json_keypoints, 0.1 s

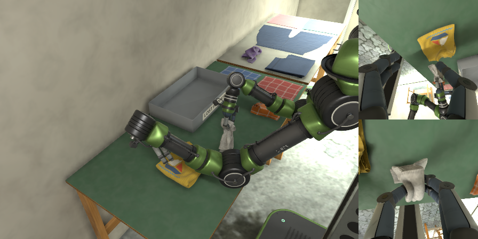R 515 -29 120, 2 -14 -99, 12 -98 14, 5, tips 0 -14 146, 12 7 147, -12 9 147. L 563 404 266, -20 -31 -93, 83 -56 1, 75, tips 0 46 145, 12 -46 147, -12 -45 146. Base. Camera 53 947 1004, 49 -61 -62, -80 -59 -4
{"right": {"points": [512.6, -12.3, 239.3, 513.2, -16.7, 118.7, 516.3, -41.3, 122.2], "thumb": [0.0, -13.9, 145.9], "index": [11.5, 7.4, 147.5], "middle": [-11.5, 9.1, 147.4]}, "left": {"points": [586.8, 440.8, 377.3, 602.1, 377.6, 265.8, 523.5, 430.6, 265.3], "thumb": [0.0, 46.3, 145.3], "index": [11.5, -45.7, 146.8], "middle": [-11.5, -45.4, 146.5]}, "base": [0.0, 0.0, 0.000]}

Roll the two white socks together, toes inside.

{"right": {"points": [517.1, -40.2, 215.6, 518.0, -47.2, 95.4, 520.5, -66.8, 98.2], "thumb": [0.0, -0.5, 140.6], "index": [11.5, -3.9, 142.4], "middle": [-11.5, -2.0, 142.8]}, "left": {"points": [587.0, 440.5, 377.3, 602.3, 377.4, 265.8, 523.4, 430.6, 265.5], "thumb": [0.0, 46.6, 145.1], "index": [11.5, -45.4, 147.0], "middle": [-11.5, -45.7, 146.1]}, "base": [-0.2, -0.1, 0.000]}
